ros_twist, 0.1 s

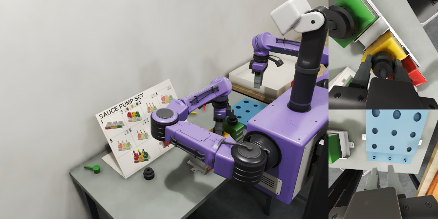R 385 -350 221, 0 0 -100, 26 -97 0, 20. L 383 -48 128, 0 0 -100, -61 79 0, 45. Base. Camera -245 817 925, 63 -56 -54, -69 -72 -7

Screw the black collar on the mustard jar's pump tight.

right_twist: {linear: {x: 0.000, y: 0.000, z: 0.000}, angular: {x: 0.00, y: 0.00, z: 0.00}}
right_gripper: {position: 0.020}
left_twist: {linear: {x: 0.000, y: 0.000, z: 0.000}, angular: {x: 0.00, y: -0.01, z: -1.94}}
left_gripper: {position: 0.037}
cmd_vel: {linear: {x: 0.000, y: 0.000}, angular: {z: 0.00}}
